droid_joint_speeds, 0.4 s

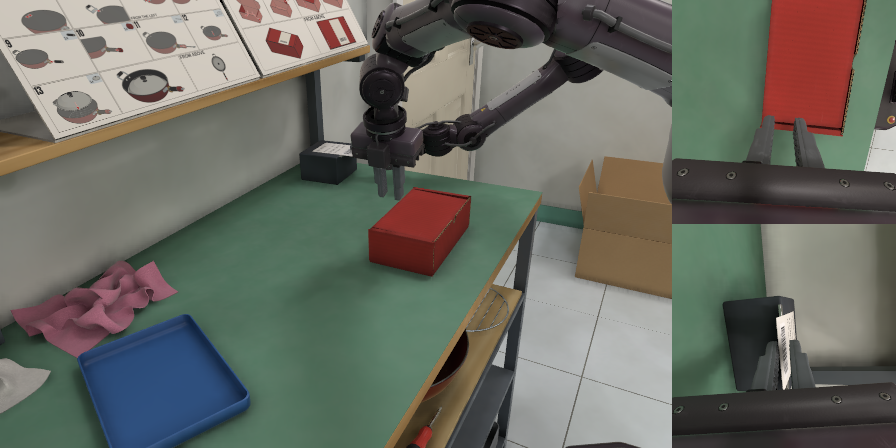R joints 78 42 -120 63 27 -12 12, 788 -281 78, 96 21 -17, 17 0 98, 11. L joints 118 26 -121 89 -57 30 66, 551 79 145, 3 -24 -97, -100 2 -3, 20. Torso joints 714. Base. Camera 231 885 512, 42 -79 -44, -89 -45 -5

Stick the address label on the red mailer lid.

[0.00, 0.00, 0.00, -0.01, 0.00, 0.00, 0.00, 1.00, 0.00, 0.00, 0.00, -0.01, 0.00, 0.00, 0.00, 0.82, 0.000, 0.000, 0.000, 0.000]
